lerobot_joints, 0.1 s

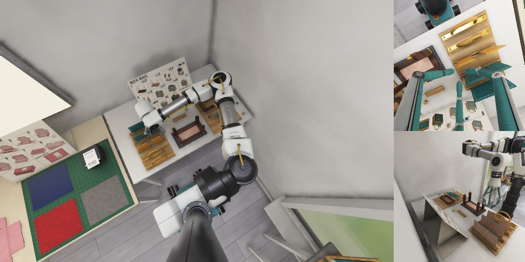R joints 88 28 -102 118 81 -79 55, 478 -6 162, 1 2 -100, 82 58 2, 32, tips 0 -22 199, 19 11 199, -19 11 200. Torso joints 461. Base. Camera 28 -35 1155, 31 -18 -93, -50 -87 0
{"j1.pos": 87.7, "j2.pos": 28.3, "j3.pos": -101.9, "j4.pos": 117.5, "j5.pos": 81.0, "j6.pos": -78.6, "j7.pos": 55.0, "grip.pos": 18, "thumb_x.pos": 0.0, "thumb_y.pos": -22.1, "thumb_z.pos": 199.2, "index_x.pos": 19.2, "index_y.pos": 11.0, "index_z.pos": 199.4, "middle_x.pos": -19.5, "middle_y.pos": 11.3, "middle_z.pos": 199.8, "t1.pos": 461.5, "forward.pos": 0.0, "left.pos": 0.0, "turn_left.pos": 0.0}

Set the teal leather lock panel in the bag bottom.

{"j1.pos": 86.5, "j2.pos": 23.6, "j3.pos": -100.7, "j4.pos": 110.9, "j5.pos": 81.4, "j6.pos": -79.0, "j7.pos": 64.9, "grip.pos": 18, "thumb_x.pos": 0.0, "thumb_y.pos": -22.3, "thumb_z.pos": 199.3, "index_x.pos": 19.5, "index_y.pos": 10.8, "index_z.pos": 199.7, "middle_x.pos": -19.8, "middle_y.pos": 11.6, "middle_z.pos": 199.9, "t1.pos": 461.5, "forward.pos": -0.2, "left.pos": 0.1, "turn_left.pos": 0.0}
